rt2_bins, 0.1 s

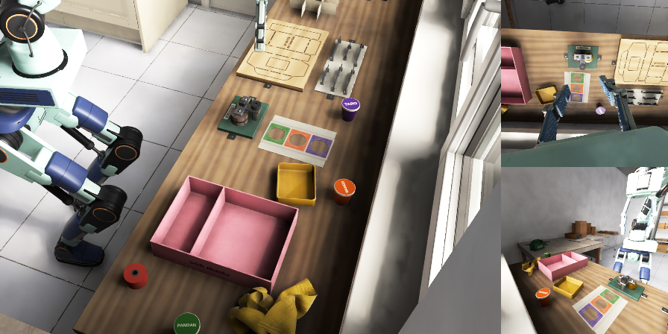R 643 -21 1018, 0 1 -100, -2 100 1, 70. Base. Camera 672 -1063 1732, -3 65 -76, 100 6 2

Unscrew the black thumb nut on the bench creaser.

0 128 128 118 128 128 128 125 128 128 128
